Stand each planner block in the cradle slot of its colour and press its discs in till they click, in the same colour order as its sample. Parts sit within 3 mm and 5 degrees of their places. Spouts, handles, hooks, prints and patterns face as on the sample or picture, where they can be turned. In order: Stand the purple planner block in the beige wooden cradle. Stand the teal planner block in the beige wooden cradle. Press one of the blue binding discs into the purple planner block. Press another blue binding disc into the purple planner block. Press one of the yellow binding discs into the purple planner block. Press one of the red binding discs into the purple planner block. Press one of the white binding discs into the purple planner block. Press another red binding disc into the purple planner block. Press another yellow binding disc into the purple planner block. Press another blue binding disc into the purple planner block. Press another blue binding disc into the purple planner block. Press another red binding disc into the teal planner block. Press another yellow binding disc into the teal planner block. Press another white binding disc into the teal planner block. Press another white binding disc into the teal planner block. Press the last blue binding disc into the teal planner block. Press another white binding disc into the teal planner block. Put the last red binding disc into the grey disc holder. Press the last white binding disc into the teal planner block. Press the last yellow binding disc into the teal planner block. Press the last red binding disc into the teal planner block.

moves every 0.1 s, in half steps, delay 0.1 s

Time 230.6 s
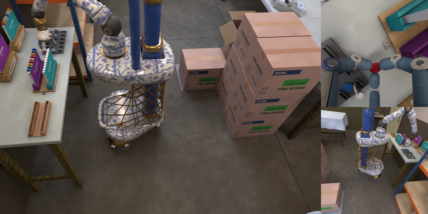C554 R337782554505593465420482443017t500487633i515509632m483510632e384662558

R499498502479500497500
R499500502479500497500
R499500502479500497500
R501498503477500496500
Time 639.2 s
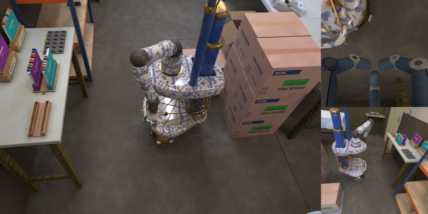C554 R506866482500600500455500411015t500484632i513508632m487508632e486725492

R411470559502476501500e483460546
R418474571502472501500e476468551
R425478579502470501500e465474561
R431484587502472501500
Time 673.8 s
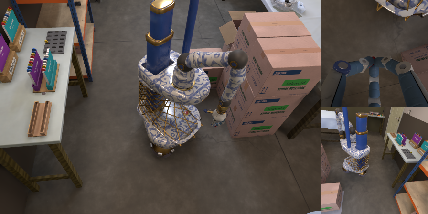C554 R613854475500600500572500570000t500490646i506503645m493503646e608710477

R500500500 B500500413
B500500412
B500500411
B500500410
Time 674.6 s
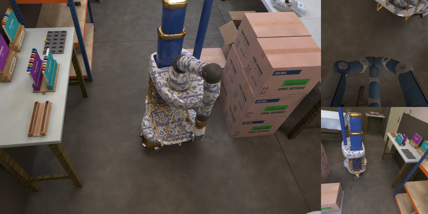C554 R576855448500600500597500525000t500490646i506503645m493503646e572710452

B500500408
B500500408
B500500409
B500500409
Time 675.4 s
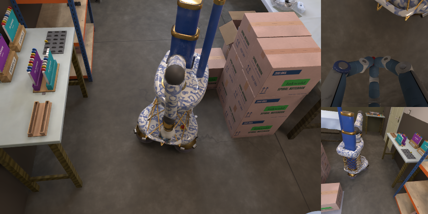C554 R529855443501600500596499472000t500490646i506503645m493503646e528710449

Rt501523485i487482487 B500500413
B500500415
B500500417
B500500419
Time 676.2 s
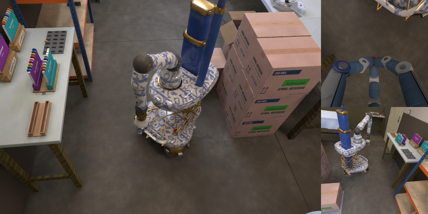C554 R489855460500600500572499431000t500490646i506503645m493503646e491710466

B500500430
B500500432
B500500434
B500500438
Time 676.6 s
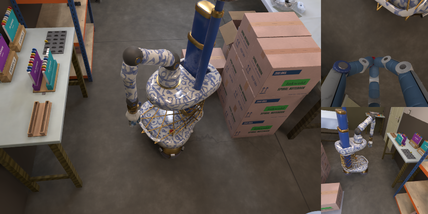C554 R476855473500600500557499417000t500490646i506503645m493503646e479710478

B500500442
B500500444
B500500447
B500500450
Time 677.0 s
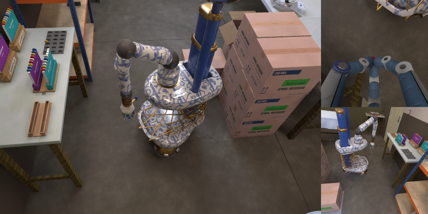C554 R467855486500600500541500409000t500490646i506503645m493503646e470710490

B500500453
B500500457
B500500461
B500500464
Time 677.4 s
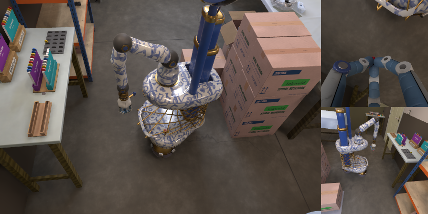C554 R461855497500600500528499404000t500490646i506503645m493503646e465710501

Rt501524484 B500500468
B500500471
B500500475
B500500479
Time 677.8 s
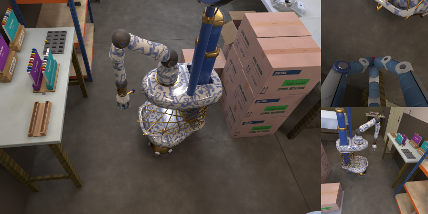C554 R458855505500600500519500402000t500490646i506504645m493503646e463710508

B500500483
B500500487
B500500491
B500500495
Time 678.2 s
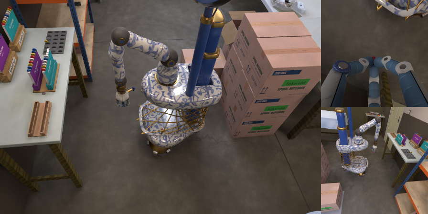C554 R457855509500600500514500401000t500490646i506504645m493503646e462710513

hold
hold
hold
R507500488500502500500
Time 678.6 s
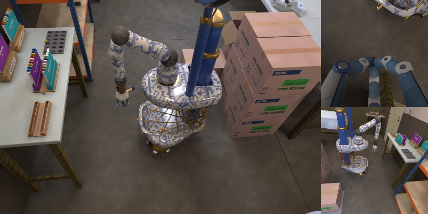C554 R456855510500600500513500401000t500490646i506504645m493503646e461710514

R515502474500504500500
R525504457500506500500
R533506443500508500500e508506461
R538506430500510500500e512508451
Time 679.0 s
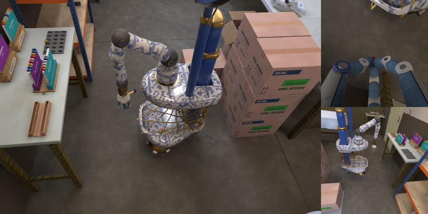C554 R460855504500600500510500400000t500490646i506504645m493503646e462711509

R542508423500512500500
R544508419500512500500
R546508420500510500500
R548508419500510500500
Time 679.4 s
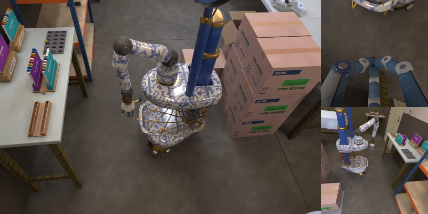C554 R469857488500600500501500400000t500490646i506504645m493503646e466713497

R551510423500512500500
R556512426498512499500e540514438
R558514432497512501500e537516443
R565518438500512500500e534520448
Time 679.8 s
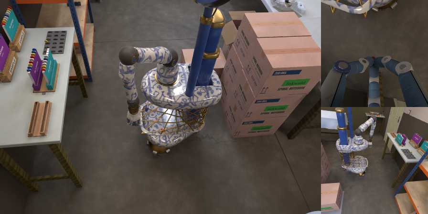C554 R480859472500600500493500400000t500490646i506504645m493503646e474715482

R570520443499512502500e529526454
R574522450500512507500e530532452
R579526458502514513500e538538446
R583528467504514516500
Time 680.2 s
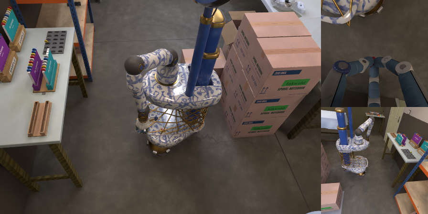C554 R495864461496600501484501401000t500490646i507503645m493503646e482720471

R584530474504514516500e566544437
R586530483503512515500e573544441
R586534487504512514500e575550446
R587534490504510514500
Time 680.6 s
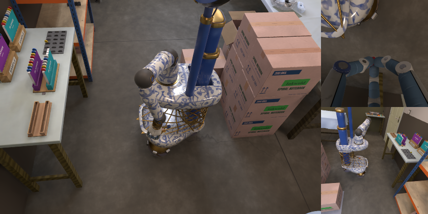C554 R512870456485599506474502403000t500490646i507503645m493503646e495729458

R587534492504510514500
R586534494504512514500
R586534494504512514500
R587534492504510514500
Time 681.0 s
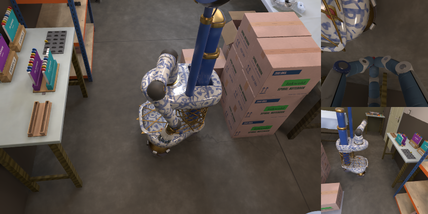C554 R530878455476596511466502406000t500490646i507503645m493503646e511741449

R587534492504510514500
R585534496504512514500
R579534499504512514500
R566532506502510513500
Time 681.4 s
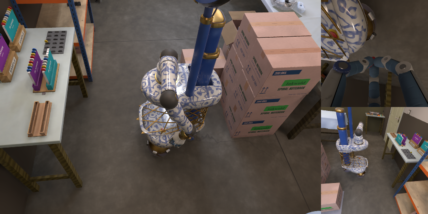C554 R547885454467593516458501409000t500490646i507503645m493503646e527753445

R555528513501508510500
R543524518
R535522520
R529524526500500500500
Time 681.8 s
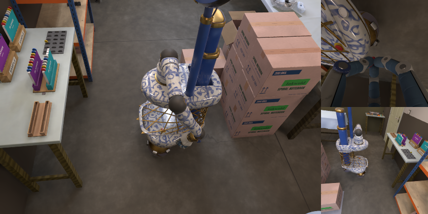C554 R558891457462591519454500411000t500490646i507503645m493503646e539763446

R525524528
R522522534
R520520534
R516522537e515522506
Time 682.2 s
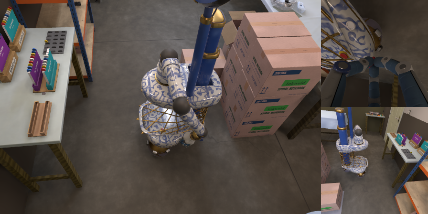C554 R563895463462590520454500411000t500490646i507503645m493503646e545768447

R516522537
R515522538
R515520538
R515522538
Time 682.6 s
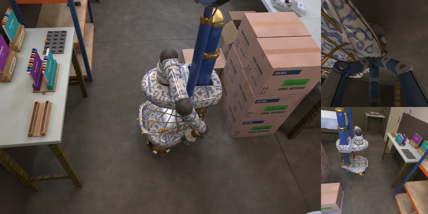C554 R567900471462590520454500411000t500490646i507503645m493503646e549773449

R514522536
R512518532
R510514527
R507508516
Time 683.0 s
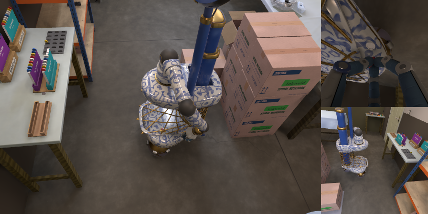C554 R569904478462590520454500411000t500490646i507503645m493503646e554777451

hold
Rt501524483i487483488
hold
R499500502
